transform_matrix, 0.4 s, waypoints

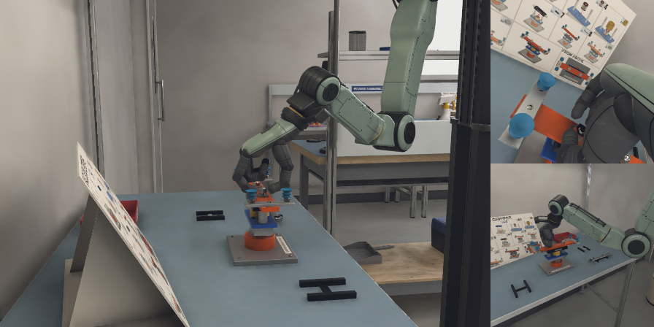R 478 363 149, 0 0 -100, 99 13 0, 10, tips 23 36 129, 24 76 131, 8 54 85, -13 48 77. Base. Camera 425 1383 389, 9 -98 -17, -100 -9 -1
matrix: -0.130 0.992 0.001 0.478 0.992 0.130 0.004 0.363 0.004 0.001 -1.000 0.149; gripper: 0.010; thumb: 0.023 0.036 0.129; index: 0.024 0.076 0.131; middle: 0.008 0.054 0.085; ring: -0.013 0.048 0.077
base: 0.000 0.000 0.000

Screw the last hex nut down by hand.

matrix: -0.131 0.991 0.001 0.472 0.991 0.131 0.004 0.338 0.004 0.002 -1.000 0.150; gripper: 0.009; index: 0.024 0.077 0.131; middle: 0.008 0.053 0.090; ring: -0.013 0.048 0.080
base: 0.000 0.000 0.001
